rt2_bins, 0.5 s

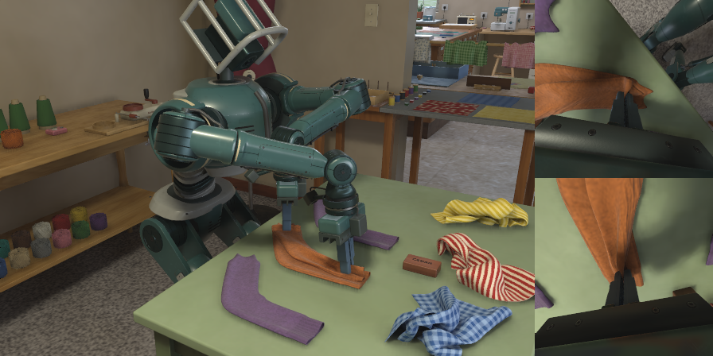R 520 -268 826, 13 1 -99, 6 100 2, 3. L 313 -160 823, -1 0 -100, -53 84 1, 3. Base. Camera 884 -1115 1362, -51 78 -35, 84 54 -2

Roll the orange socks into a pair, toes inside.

0 127 126 128 128 128 128 253 132 122 129 128 128 128 253 128 128 128
